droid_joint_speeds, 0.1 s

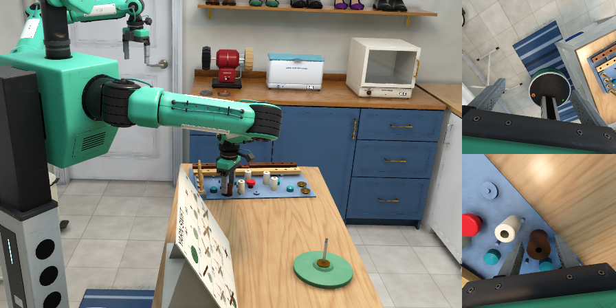R joints 81 57 -110 109 -103 66 -47, 500 -295 37, 0 0 -100, -98 -21 0, 52. L joints 121 43 -103 96 -67 97 -129, 569 251 431, 0 0 -100, 0 -100 0, 110. Torso joints 729. Base. Camera -814 -1265 818, 75 55 -37, 60 -80 4

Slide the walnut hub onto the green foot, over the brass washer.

[-0.01, -0.01, 0.00, -0.01, -0.01, -0.01, 0.00, 0.52, 0.00, 0.00, 0.00, 0.00, 0.00, 0.00, 0.00, 0.00, 0.000, 0.000, 0.000, 0.00]
